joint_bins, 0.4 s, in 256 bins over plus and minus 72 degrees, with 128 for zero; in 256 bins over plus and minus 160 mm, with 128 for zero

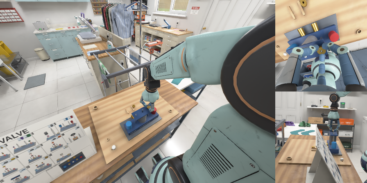R joints 16 -8 127 4 52 121, 297 -83 165, 0 0 -100, -76 -65 -1, 18, tips 0 -16 146, 16 2 145, -14 12 145. Torso joints 243. Base. Camera 44 165 634, 60 -39 -70, -55 -84 0

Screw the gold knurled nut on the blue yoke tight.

128 128 128 127 128 156 5 129 128 128 127 130 128 128 127 128 128 128 128 128
